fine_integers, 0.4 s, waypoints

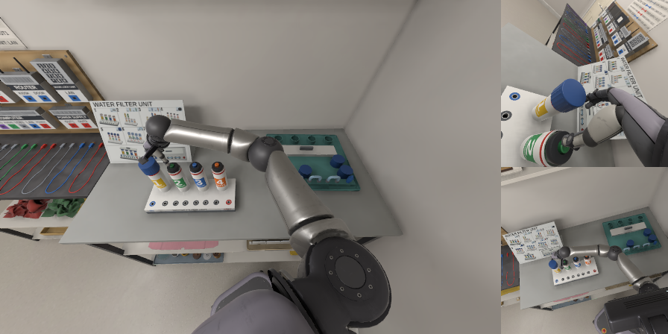R 634 40 208, -1 0 -100, 89 46 0, 66, tips 12 2 105, 19 83 104, 6 77 105, -8 34 55. Base. Head -31 52. Camera 119 -39 675, 53 -32 -79, -51 -86 0
63422,3965,20813,-16361,-26752,21,6560,1239,188,10475,1866,8326,10424,581,7690,10525,-807,3365,5489,0,0,0,-5382,9014

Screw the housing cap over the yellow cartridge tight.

58252,6719,20777,-13438,-28328,28,6052,1245,200,10473,1964,7299,10576,577,7704,10526,-808,3361,5439,-12,-8,-1,-5386,9014
